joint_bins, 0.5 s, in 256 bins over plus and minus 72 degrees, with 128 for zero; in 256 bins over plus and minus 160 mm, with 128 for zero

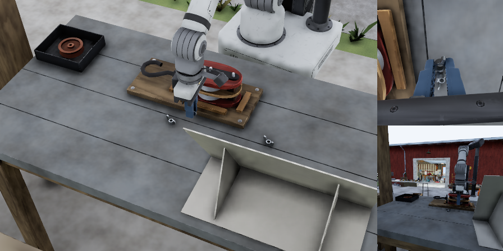R joints -5 23 103 0 53 -95, 573 48 896, 1 0 -100, 98 18 1, 14. Torso joints 387. Base. Camera 1413 615 1932, -56 -39 -73, -53 84 -4

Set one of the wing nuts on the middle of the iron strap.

127 108 134 128 142 108 15 128 128 128 128
